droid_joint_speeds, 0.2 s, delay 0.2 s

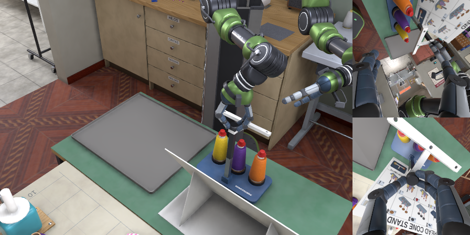R joints -18 45 49 -39 -106 -76, 688 -94 1093, 1 1 -100, 4 100 1, 16, tips 0 -17 144, 12 17 146, -12 17 146. L joints 9 21 77 80 -76 136, 626 90 1140, -7 -78 -62, 70 -48 53, 126, tips 0 75 145, 12 -74 147, -12 -74 147. Torso joints 826. Base. Camera 1504 -256 1787, -77 -1 -63, -1 100 0

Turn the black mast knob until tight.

[0.00, 0.00, 0.00, 0.00, 0.00, 0.00, 0.99, 0.000, 0.000, 0.000, 0.000, 0.000, 0.000, 0.000, 0.000, 0.000, 0.00, 0.00, 0.00, 0.00, 0.00, 0.00, 0.00, 0.000, 0.000, 0.000, 0.000, 0.000, 0.000, 0.000, 0.000, 0.000, 0.000, 0.000, 0.000, 0.00]
